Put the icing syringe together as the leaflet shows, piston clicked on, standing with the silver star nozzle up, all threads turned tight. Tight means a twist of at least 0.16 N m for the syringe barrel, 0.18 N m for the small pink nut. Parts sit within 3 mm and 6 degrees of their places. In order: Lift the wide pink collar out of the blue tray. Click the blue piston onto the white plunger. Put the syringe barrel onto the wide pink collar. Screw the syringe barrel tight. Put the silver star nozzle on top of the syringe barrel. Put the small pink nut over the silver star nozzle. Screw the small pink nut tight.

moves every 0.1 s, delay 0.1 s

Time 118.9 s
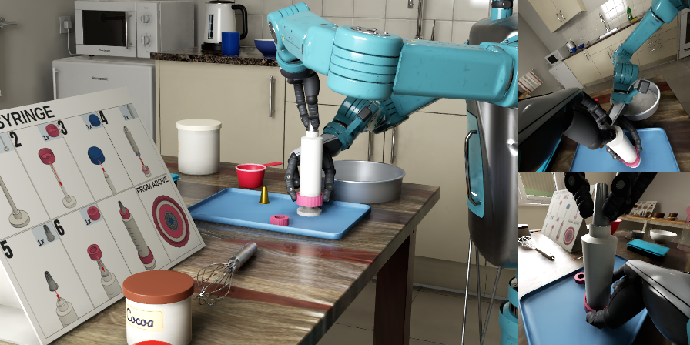C513 R525597615500579439400499499030t516515624i517575625m506545563e575570713 L526560614523597507510505401008t516467624i521443625m504443625e536524519

Lt500498500i500501500m500501500
Lt500501500i500499500m500499500
Lt500501500i500499500
Lt500502500i500498500m500498500
Lt500502500i500497500m500497500
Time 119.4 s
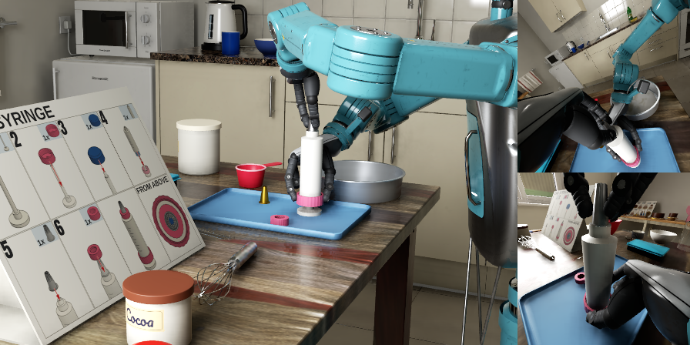C513 R525597615500579439400499499030t516515624i517575625m506545563e575570713 L526560614523597507510505401011t516469624i521442626m504442626e536524519

Lt500506500i500493500m500492500
Lt500508500i500490500m500489500
Lt500505500
hold
hold
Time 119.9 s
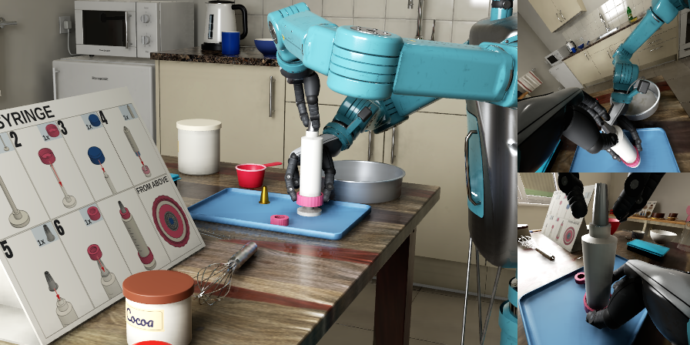C513 R525597615500579439400499499030t516515624i517575625m506545563e575570713 L526560614523597507510505401030t515476624i521432626m504431626e536524519

Rt502528494 L498489499t500504501i500495500m501496500
L496480498501498503500t500507501i500493500m501493500
L487487493503491515500t500506500
L480502488505484526500
L480510487507480527500e520491470
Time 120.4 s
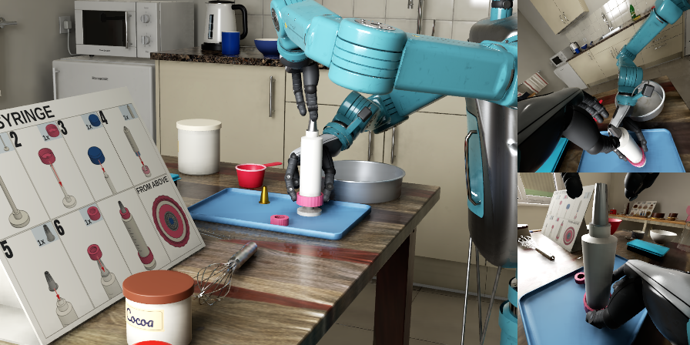C513 R525597615500579439400499499030t516515625i517575625m506545563e575570713 L523556613515598510514507401042t515482625i521425626m504424626e537522516

L484512490508480523500e517495476
L486516489509478518500
L487523485510470511500
L488529481511463504500
L491532478510460496500
